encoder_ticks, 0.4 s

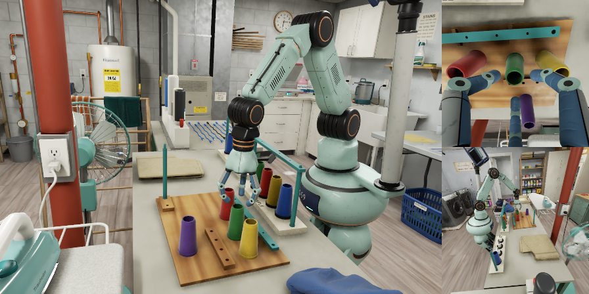R joints -25 23 106 -5 44 -33, 416 197 140, 0 -1 -100, 48 88 -1, 54, tips 0 -35 146, 31 17 146, -30 18 146. Torso joints 270. Base. Camera 683 919 525, -26 -92 -29, -97 25 5
1766,2310,3259,1988,2544,1673,54,0,-35,146,31,17,146,-30,18,146,270,0,0,2048

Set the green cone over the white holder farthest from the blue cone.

1770,2346,3269,1985,2497,1674,46,0,-31,146,27,15,146,-26,16,146,270,0,0,2048
